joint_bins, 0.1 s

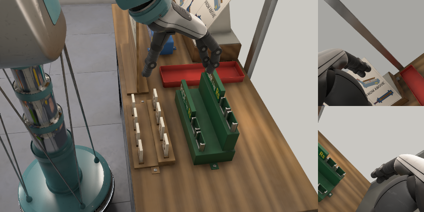R joints -6 147 -34 126 75 3 59, 361 -438 404, 0 0 -100, 100 0 0, 96, tips 15 -12 123, 21 106 124, 4 106 125. L joints 96 17 -73 103 61 -102 79, 463 23 496, 0 0 -100, -100 0 0, 96, tips 15 12 123, 21 -106 124, 4 -106 125. Torso joints 524. Base. Camera 206 -844 737, 20 67 -71, 97 -24 5

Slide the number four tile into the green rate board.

141 105 129 135 112 101 132 227 128 133 128 128 123 128 128 124 128 127 128 128 128 128 129 127 255 128 128 128 128 128 128 128 128 128 129 128 128 128
